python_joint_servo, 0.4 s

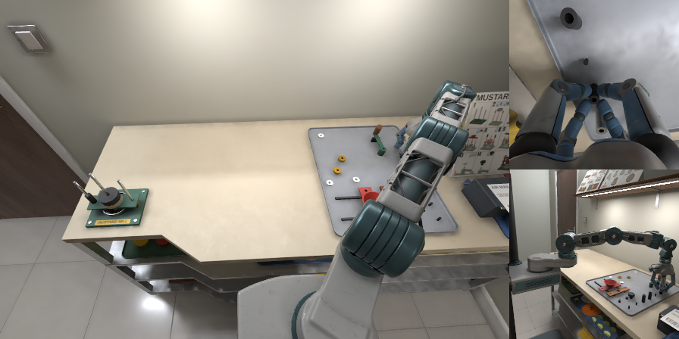R joints 35 7 69 34 -7 73 -67, 626 -458 44, 7 -2 -100, 85 52 5, 20, tips 0 -19 158, 20 0 157, 0 20 158, -20 0 157. Torso joints 584. Base. Head -3 52. Camera 16 159 730, 62 -3 -78, -5 -100 0
arm.servo_j([0.616, 0.117, 1.209, 0.592, -0.123, 1.271, -1.161])
arm.gripper.move(0.020)
arm.move_thumb(0.000, -0.019, 0.158)
arm.move_index(0.020, 0.000, 0.157)
arm.move_middle(0.000, 0.020, 0.158)
arm.move_ring(-0.020, 0.000, 0.157)
torso.move(0.584)
base.move(0.000, 0.000, 0.000)
head.move(-0.050, 0.899)

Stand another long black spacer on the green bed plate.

arm.gripper.move(0.000)
arm.move_thumb(0.000, -0.008, 0.153)
arm.move_index(0.005, 0.000, 0.150)
arm.move_middle(0.000, 0.004, 0.151)
arm.move_ring(-0.005, 0.000, 0.150)
head.move(-0.049, 0.900)
